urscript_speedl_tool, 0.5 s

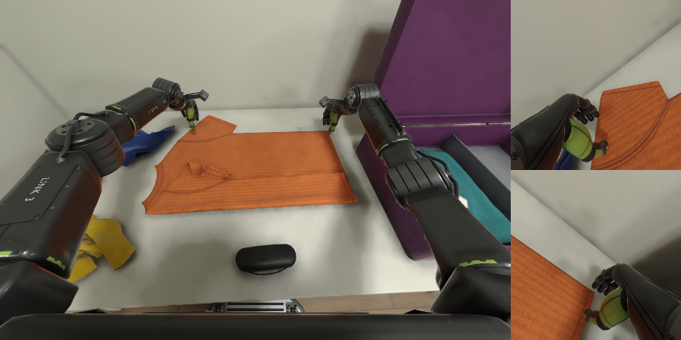R 293 503 613, 1 100 0, -5 0 100, 40, tips 15 19 125, 21 74 125, 4 74 126, -13 74 122, -28 77 110. L -250 501 638, 1 100 0, 4 0 -100, 46, tips 15 -17 124, 21 -77 125, 4 -77 125, -12 -78 121, -27 -80 109. Base. Head 0 52. Camera 560, 0 79 61, 100 0 0

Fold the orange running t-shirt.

speedl(in_tool([0.006, 0.010, 0.051, 0.01, 0.00, -0.01]), a=5) # right
rq_move(149) # right
set_thumb([0.000, 0.000, 0.000]) # right
set_index([0.000, 0.000, 0.000]) # right
set_middle([0.000, 0.000, 0.000]) # right
set_ring([0.000, 0.000, 0.000]) # right
set_little([0.000, 0.000, 0.000]) # right
speedl(in_tool([-0.029, -0.002, 0.056, 0.00, 0.00, -0.02]), a=5) # left
rq_move(133) # left
set_thumb([0.000, 0.000, 0.000]) # left
set_index([0.000, 0.000, 0.000]) # left
set_middle([0.000, 0.000, 0.000]) # left
set_ring([0.000, 0.000, 0.000]) # left
set_little([0.000, 0.000, 0.000]) # left
set_base([0.000, 0.000, 0.000])
set_head([0.00, 0.00])
